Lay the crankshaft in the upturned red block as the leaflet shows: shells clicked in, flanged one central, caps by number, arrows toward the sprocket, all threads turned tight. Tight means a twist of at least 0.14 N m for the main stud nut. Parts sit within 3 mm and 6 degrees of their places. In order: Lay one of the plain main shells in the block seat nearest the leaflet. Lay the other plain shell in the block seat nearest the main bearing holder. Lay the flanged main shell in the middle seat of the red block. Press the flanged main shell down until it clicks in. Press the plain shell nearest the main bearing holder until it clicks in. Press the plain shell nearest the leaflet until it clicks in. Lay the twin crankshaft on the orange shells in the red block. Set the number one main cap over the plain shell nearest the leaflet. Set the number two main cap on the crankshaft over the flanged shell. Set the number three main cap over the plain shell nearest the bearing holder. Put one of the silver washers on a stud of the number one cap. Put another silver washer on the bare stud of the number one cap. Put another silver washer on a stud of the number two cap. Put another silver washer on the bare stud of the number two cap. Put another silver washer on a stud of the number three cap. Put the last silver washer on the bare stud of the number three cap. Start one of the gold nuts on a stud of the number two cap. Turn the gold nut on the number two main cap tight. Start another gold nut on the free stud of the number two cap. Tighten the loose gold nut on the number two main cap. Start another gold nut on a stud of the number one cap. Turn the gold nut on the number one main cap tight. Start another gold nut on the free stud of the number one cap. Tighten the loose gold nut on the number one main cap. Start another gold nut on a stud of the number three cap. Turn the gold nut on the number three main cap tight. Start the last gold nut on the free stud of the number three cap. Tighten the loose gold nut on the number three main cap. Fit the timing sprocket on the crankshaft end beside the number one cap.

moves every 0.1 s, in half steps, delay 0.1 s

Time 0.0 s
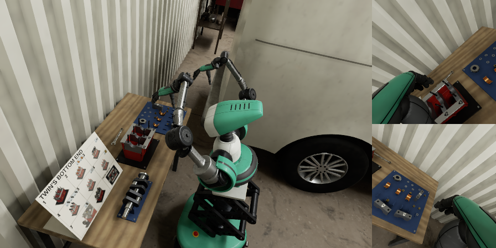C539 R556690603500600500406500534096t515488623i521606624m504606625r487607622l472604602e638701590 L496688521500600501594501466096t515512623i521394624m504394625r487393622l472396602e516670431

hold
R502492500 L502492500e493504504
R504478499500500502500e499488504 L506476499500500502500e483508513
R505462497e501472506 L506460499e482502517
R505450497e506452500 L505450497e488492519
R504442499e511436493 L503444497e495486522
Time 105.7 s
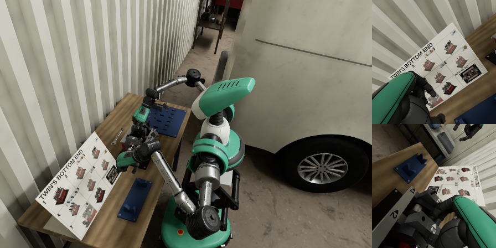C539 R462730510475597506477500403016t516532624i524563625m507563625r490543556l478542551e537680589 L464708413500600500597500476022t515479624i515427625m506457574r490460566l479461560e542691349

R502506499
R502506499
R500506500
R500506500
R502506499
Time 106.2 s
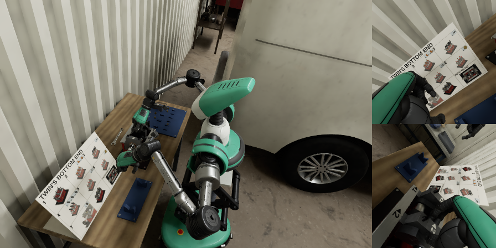C539 R462733510475597505477500403016t516532624i525563625m507563625r490543556l478542551e536681589 L464707413500600500597500476022t515479624i515427625m506457574r490460566l479461560e542691349

R503506501
R500496500
R500496500
hold
hold
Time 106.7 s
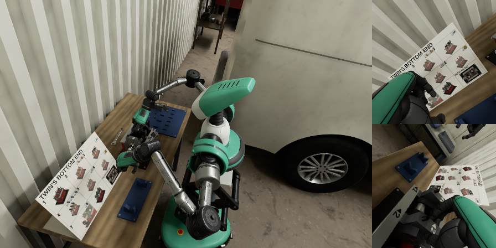C539 R462734510475597505477500403016t516532624i525563625m507563625r490543556l478542551e536681589 L464707413500600500597500476022t515479624i515427625m506457574r490460566l479461560e542691349

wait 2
Rt503527489i497485494m498487494
R500500500t501513496i498493498m499494498
Rt500499500i501500500m501500500
Ri500501500m501501500
R501496502t500499500i500502500m500502500
R502478504t500499500i500502500m500502500
R503458512t500497500i500503500m500503500
R509456547502502499500t500491500i500508500m500508500r500500503l500500502
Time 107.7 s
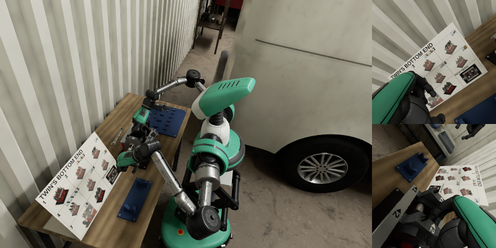C539 R462732510475597505477500403021t516529624i525566626m507566625r490543556l478542551e537681590 L464708413500600500597500476022t515479624i515427625m506457574r490460566l479461560e542691349

R515466584502504499500m499507500r500498506l501498505
R518476609499506498500t499494500i499505500m499504500r500499504l501497505e569510538
R522484622499506498500i499501500r500498505l501498505e577512537
R522492627500506500500r500499504l500500503e574516531
R522500627502506499500r500498503l500500503
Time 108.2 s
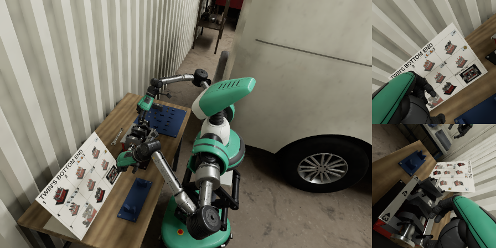C539 R466723533476597507473500404037t515521624i524573626m507573625r490542561l478539556e552682598 L464707413500600500597500476022t515479624i515427625m506457574r490460566l479461560e542691349

R520510627502506499500r500500502
R520520628501506497500r500500502
R521534625501506497500
R522542622500506500500
R521546620500506500500
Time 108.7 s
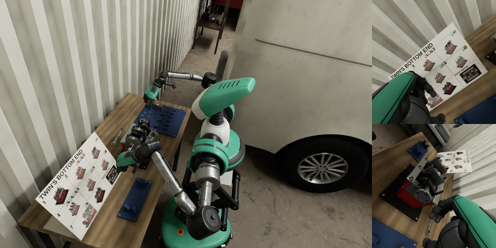C539 R471726564476597508468500405037t515520624i524573626m507573625r490540566l478539559e569689602 L464707413500600500597500476022t515479624i515427625m506457574r490460566l479461560e542691349

R520546621502506499500
R519548619502506499500
R521548619502506499500e508500503
R521548619502506499500
R520546617502506499500
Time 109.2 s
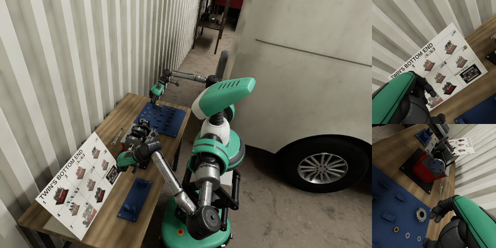C539 R478741600477597509463500407037t515520624i524573626m507573625r490540566l478539559e575692603 L464707413500600500597500476022t515479624i515427625m506457574r490460566l479461560e542691349

R518556600502506499500
R514558577
R508556545502502499500
R502546519502502499500
R500526504
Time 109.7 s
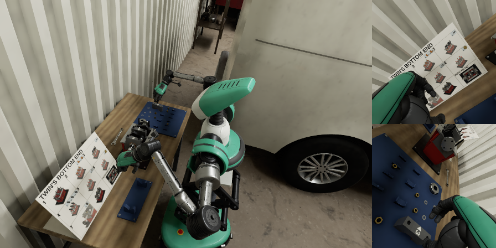C539 R482754624477597510459500409037t515520624i524573626m507573625r490540566l478539559e570695603 L464707413500600500597500476022t515479624i515427625m506457574r490460566l479461560e542691349

R500508500
hold
hold
R502516499
R503532496
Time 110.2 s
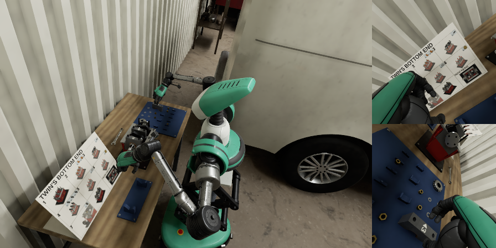C539 R482759625478597511459500409037t515520624i524573626m507573625r490540566l478539559e569696603 L464707413500600500597500476022t515479624i515427625m506457574r490460566l479461560e542691349

R503536496498500501500
R501530497
R500516500
hold
hold
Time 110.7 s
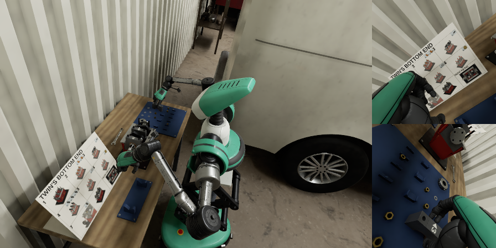C539 R482766624477597510459499409037t515520624i524573626m507573625r490540566l478539559e568698602 L464707413500600500597500476022t515479624i515427625m506457574r490460566l479461560e542691349

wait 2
Rt500505500i500494500m500495500
hold
Ri500494500m500495500
Rt500504500i500494500m500495500
Ri500494500m500495500
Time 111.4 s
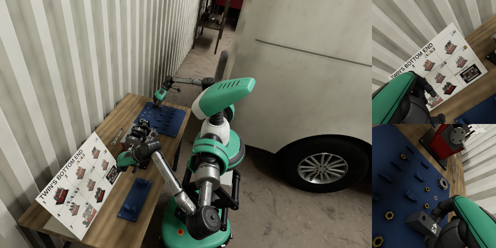C539 R482766624477597510459500409027t515525624i524567626m507567625r490540566l478539559e568698602 L464707413500600500597500476022t515479624i515427625m506457574r490460566l479461560e542691349

Rt500503501i500498500m500494500
Rt500504500m500500499
Rt500505500
Rt500506499
Rt500505500
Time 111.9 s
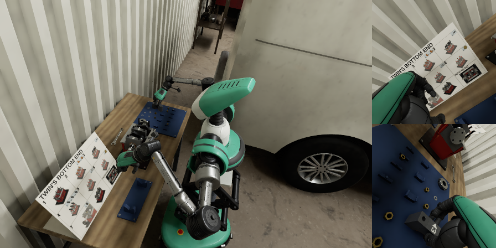C539 R482766624477597510459500409020t515530625i524565626m507566625r490540566l478539559e568698602 L464707413500600500597500476022t515479624i515427625m506457574r490460566l479461560e542691349

Rt500505498i499494498m499497499
Rt502516495i498488496m499491497r500500498l501500498
Rt503526489i498483494m499486494r500500497
Rt504529488i498482494m499486494l501501497
R500488500r500500497
R500470500t503528488r500500497l501500498
R498444496l500500498
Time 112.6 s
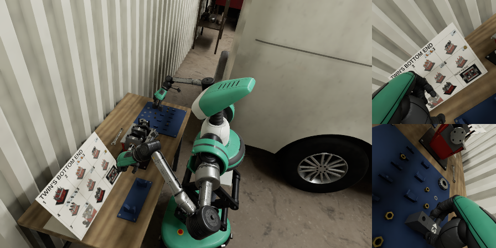C539 R482766624477597510459500409016t515533624i524564625m506564624r490540563l479540557e568698603 L464707413500600500597500476022t515479624i515427625m506457574r490460566l479461560e542691349

R498418487r500500497l500500498
R497408466500498500500
R492410437500496500500r500501497l500501498
R486418414500494500500
R483428398500494500500e512484503
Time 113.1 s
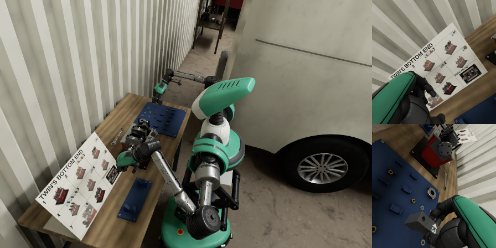C539 R481747617477597510460500408016t515533624i524563626m506564624r490540559l479540553e574694603 L464707413500600500597500476022t515479624i515427625m506457574r490460566l479461560e542691349

R484436390500494500500r500501498l500501498e504486500
R484436390500492500500e498486501
R484438390498492501500
R483438389498494501500m500487495r500501499
R484438390498494501500
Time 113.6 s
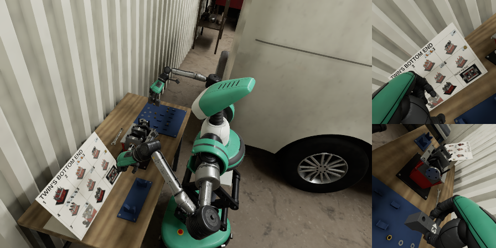C539 R476730588477597509466501406016t515533624i524563626m506564624r490542556l478542551e575690603 L464707413500600500597500476022t515479624i515427625m506457574r490460566l479461560e542691349

R484436390500492500500
R484438390500492500500e455474493
R483442389498492501500e454468486
R482454387498494501500e449470486
R483472384500494500500e443474483
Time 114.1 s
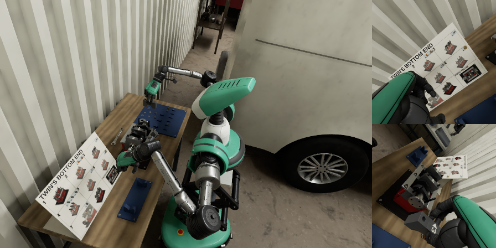C539 R471714558476597508472501404016t515533624i524563626m506564625r490542556l478542551e564684601 L464707413500600500597500476022t515479624i515427625m506457574r490460566l479461560e542691349

R485488392500494500500e447476481
R488500408498494501500e454484482
R492514435e470492488
R496526464498498501500
R498524486
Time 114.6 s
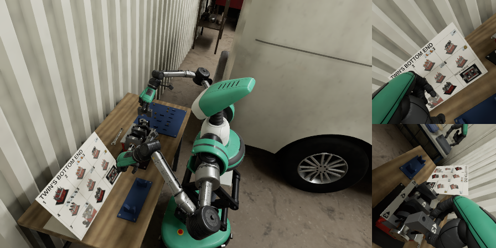C539 R467713532476597506477501403016t515533624i525563626m506564625r490542556l478542551e551679597 L464708413500600500597500476022t515479624i515427625m506457574r490460566l479461560e542691349

hold
hold
hold
hold
hold
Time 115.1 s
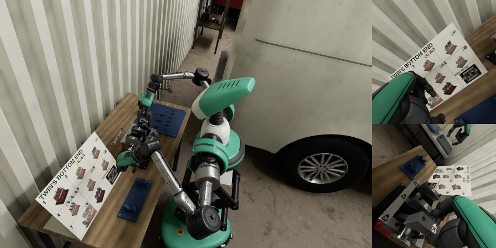C539 R467716530476597506477500403016t515533624i525563626m506564625r490542556l478542551e550680596 L464707413500600500597500476022t515479624i515427625m506457574r490460566l479461560e542691349

R503498501
R503502501499504503500
R502504499497506504500
R504504498499504503500
R502504499501502502500
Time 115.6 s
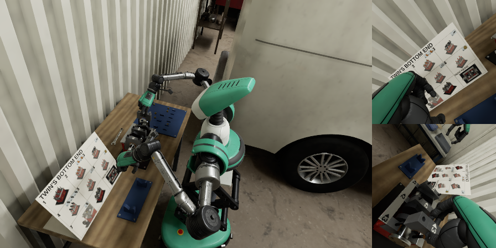C539 R467717530475597505475499403016t515533624i525563626m506564625r490542556l478542551e551680597 L464707413500600500597500476022t515479624i515427625m506457574r490460566l479461560e542691349

R502504499
R502504499
R502504499
R502504499
R502504499
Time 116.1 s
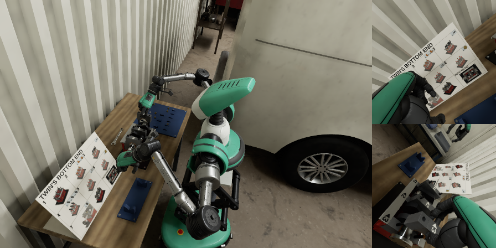C539 R467719530474596506474499403016t515533624i525563626m506564625r490542556l478542551e552681597 L464707413500600500597500476022t515479624i515427625m506457574r490460566l479461560e542691349

R502504499
R502504499
R502504499
R500502500
R500502500
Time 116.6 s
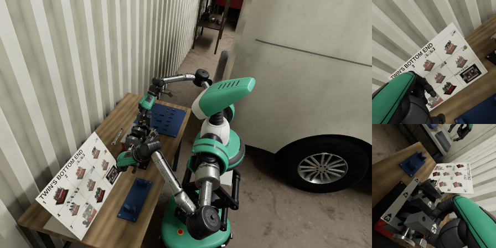C539 R467722530474596506474499403016t515533624i525563626m506564625r490542556l478542551e552682597 L464707413500600500597500476022t515479624i515427625m506457574r490460566l479461560e542691349

R502504499
R502504499
R502504499
R502504499
R502504499
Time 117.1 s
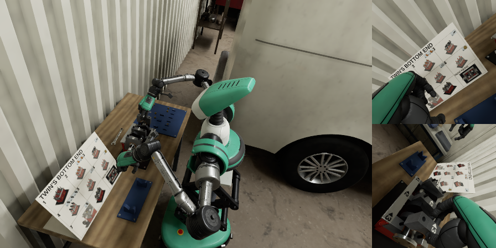C539 R467724530474596506474499403016t515533624i525563626m506564625r490542556l478542551e552683598 L464707413500600500597500476022t515479624i515427625m506457574r490460566l479461560e542691349

R502504499t504529488m499486494
R503504501
R503506501
R500506500
R500506500
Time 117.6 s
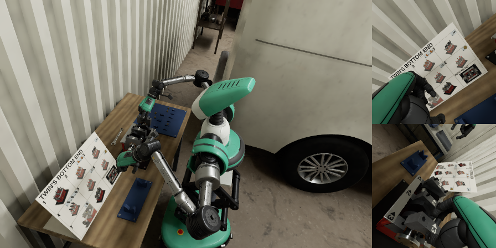C539 R467726530474596506474499403016t515533624i525563626m506564625r490542556l478542551e552684598 L464707413500600500597500476022t515479624i515427625m506457574r490460566l479461560e542691349

R502506499
R502506499
R502506499
R502506499
R502506499
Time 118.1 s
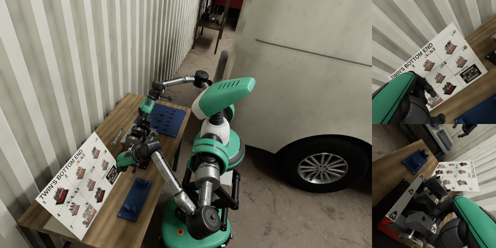C539 R467729530474596506474499403016t515533624i525563626m506564625r490542556l478542551e552685598 L464707413500600500597500476022t515479624i515427625m506457574r490460566l479461560e542691349

R502506499
R502508499
R502508499e503496501
R502506499
R502504499
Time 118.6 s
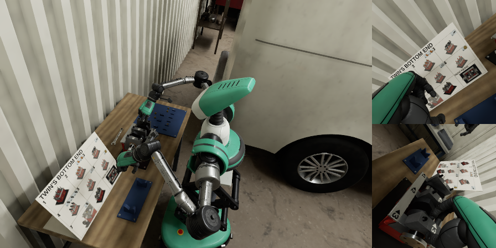C539 R467733530474596506474499403016t515533624i525563626m506564625r490542556l478542551e552685598 L464707413500600500597500476022t515479624i515427625m506457574r490460566l479461560e542691349

R502506499
R502496499
hold
R500496500
hold
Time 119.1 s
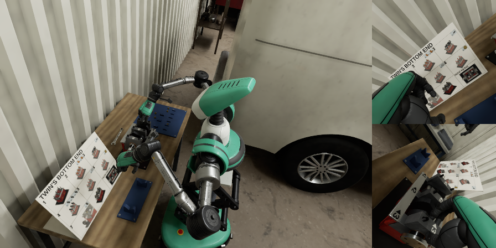C539 R467733530474597506474499403016t515532624i524563625m506564625r490542556l478542551e552685598 L464708413500600500597500476022t515479624i515427625m506457574r490460566l479461560e542691349

hold
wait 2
R501496502
R501498502
R500498500
R499498498
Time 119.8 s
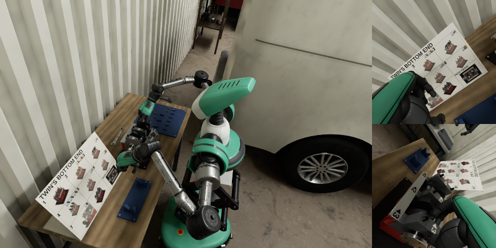C539 R467733530474596506474499403016t515532624i524563626m506564625r490542556l478542551e552685598 L464707413500600500597500476022t515479624i515427625m506457574r490460566l479461560e542691349

hold
R501498497
R504498498
R505498497
R504498500
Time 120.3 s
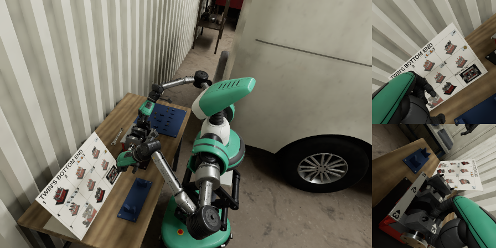C539 R467733530474596506474499403016t515532624i524563625m506564625r490542556l478542551e552685598 L464707413500600500597500476022t515479624i515427625m506457574r490460566l479461560e542691349

R505500502
R504500503
R502500504
R499500503
hold
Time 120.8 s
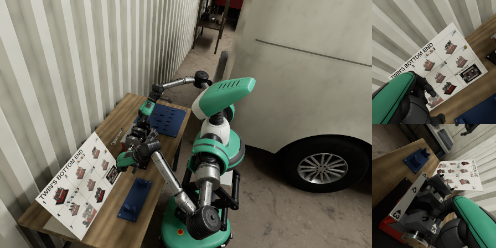C539 R467733530474596506474499403016t515532624i524563626m506564625r490542556l478542551e552685598 L464708412500600500597500476022t515479624i515427625m506457574r490460566l479461560e542691349

R498500501
R499502498
R499504498
R502508499
R502510499
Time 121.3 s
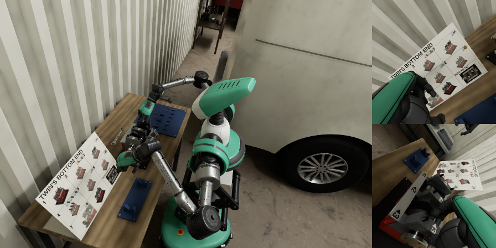C539 R467733530474596506474499403016t515532624i524563625m506564625r490542556l478542551e551685598 L464707413500600500597500476022t515479624i515427625m506457574r490460566l479461560e542691349

R500496500
R498496501
hold
hold
hold
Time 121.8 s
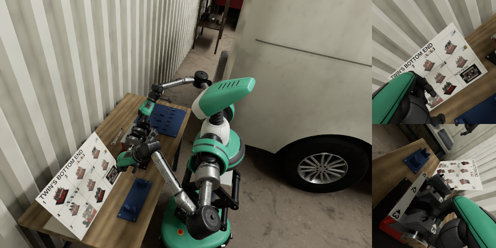C539 R466733530475597506474499403016t515532624i524563625m506563625r490542556l478542551e551686598 L464707413500600500597500476022t515479624i515427625m506457574r490460566l479461560e542691349

hold
R499498498
R501498497
hold
R504500500
hold
R502500504
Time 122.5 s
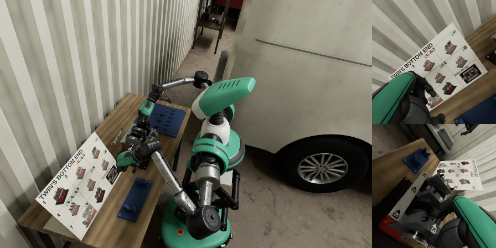C539 R467733530474596506474499403016t515532624i524563625m506563625r490542556l478542551e552686598 L464707413500600500597500476022t515479624i515427625m506457574r490460566l479461560e542691349

R500500504
R497500504
R494500501
R493500499
R495502498
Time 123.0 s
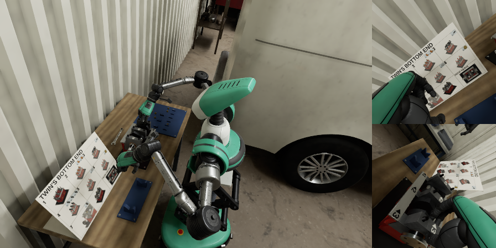C539 R466733530475597506474499403016t515532624i524563625m506563625r490542556l478542551e551686598 L464707413500600500597500476022t515479624i515427625m506457574r490460566l479461560e542691349

R498502496
R500502496
R503502496
R504502498
R504502500
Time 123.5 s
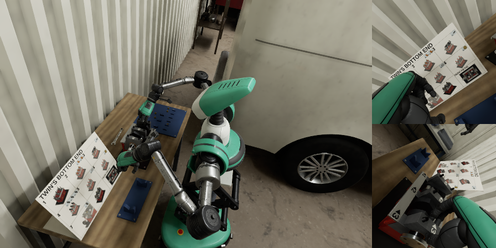C539 R466733530474596506474499403016t515531625i524562625m506563625r490542556l478542551e551686598 L464707413500600500597500476022t515479624i515427625m506457574r490460566l479461560e542691349

R503504501
R503508501t504531486m500487493
R503510501
R502496499500500500500
R503496501i497485495m499489494
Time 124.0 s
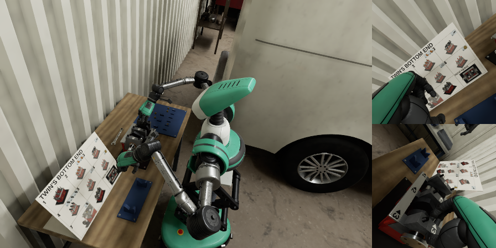C539 R467733530474596505474498403016t515531624i524562625m507563624r490542556l478542551e552686598 L464707413500600500597500476022t515479624i515427625m506457574r490460566l479461560e542691349

hold
hold
hold
hold
R503502501t503522492i498488496m499490496
Rt501508498i499496499m500496499
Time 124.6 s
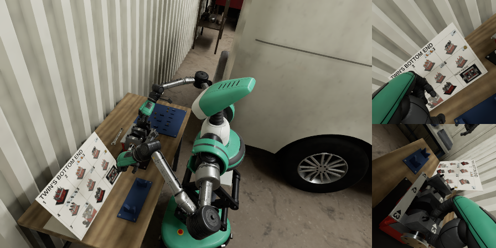C539 R467733530474596505474498403016t515533624i523563626m507564624r490542556l478542551e552686598 L464707413500600500597500476022t515479624i515427625m506457574r490460566l479461560e542691349

Rt500499500i500501500m500501500
R502500499502500499500m500501500
R502490499t500499499i500503500m500502499
R503480501t500499500i500503500m500502500
R501466502t500494500i500505500m500506500r500499502l500499501
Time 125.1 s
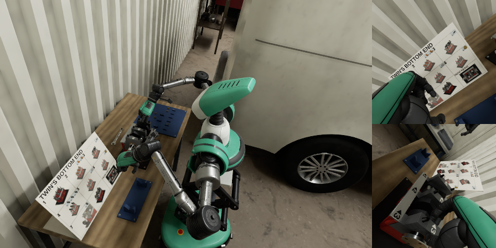C539 R467733530474596506474499403021t514530624i523565626m507566625r490542556l478542551e552686598 L464707413500600500597500476022t515479624i515427625m506457574r490460566l479461560e542691349

R500458500t501490501i501507500m500508501r500497503
R499460498t501492500m499505500r500498506l501498505
R498466501l501499504
R498478501r500500503l500500504
R500492500r500500502l500499504
